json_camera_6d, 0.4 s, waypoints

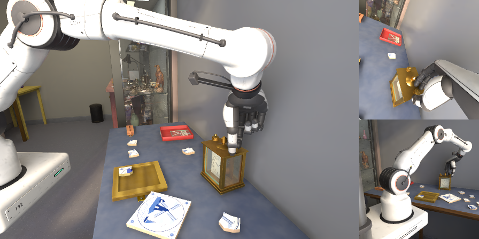R 162 77 561, 0 96 30, 37 -27 89, 26, tips 21 43 177, 34 90 178, 9 90 178, -14 57 94, -30 56 84. Base. Camera 398, -1 -96 -30
{"arm": {"position": [0.162, 0.077, 0.561], "rotation": [-0.928, -0.110, 0.355, 0.372, -0.275, 0.887], "gripper": 0.026, "thumb": [0.021, 0.043, 0.177], "index": [0.034, 0.090, 0.178], "middle": [0.009, 0.090, 0.178], "ring": [-0.014, 0.057, 0.094], "little": [-0.030, 0.056, 0.084]}, "base": [0.000, 0.000, 0.000]}

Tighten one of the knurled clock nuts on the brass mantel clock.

{"arm": {"position": [0.161, 0.078, 0.561], "rotation": [-0.924, -0.118, 0.363, 0.382, -0.274, 0.883], "gripper": 0.014, "thumb": [0.021, 0.049, 0.177], "index": [0.034, 0.084, 0.178], "middle": [0.009, 0.085, 0.178], "ring": [-0.015, 0.057, 0.093], "little": [-0.030, 0.056, 0.084]}, "base": [0.000, 0.000, 0.000]}
